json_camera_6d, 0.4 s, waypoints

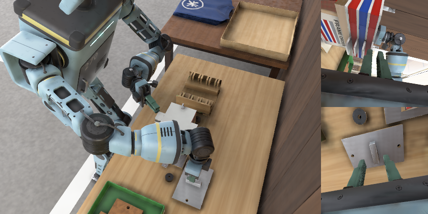R 123 241 987, 0 65 76, 41 -70 59, 39. L -17 5 1094, 57 64 -52, 1 -63 -77, 11. Base. Camera 1005, -2 -64 -77
{"right": {"position": [0.123, 0.241, 0.987], "rotation": [-0.914, -0.311, 0.261, 0.405, -0.697, 0.591], "gripper": 0.039}, "left": {"position": [-0.017, 0.005, 1.094], "rotation": [0.825, -0.432, 0.365, 0.012, -0.633, -0.774], "gripper": 0.011}, "base": [0.000, 0.000, 0.000]}

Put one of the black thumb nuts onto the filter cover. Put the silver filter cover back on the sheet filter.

{"right": {"position": [0.126, 0.258, 1.006], "rotation": [-0.915, -0.304, 0.267, 0.404, -0.698, 0.591], "gripper": 0.039}, "left": {"position": [0.029, -0.042, 1.078], "rotation": [0.754, -0.324, 0.571, 0.387, -0.483, -0.785], "gripper": 0.011}, "base": [0.000, 0.000, 0.000]}
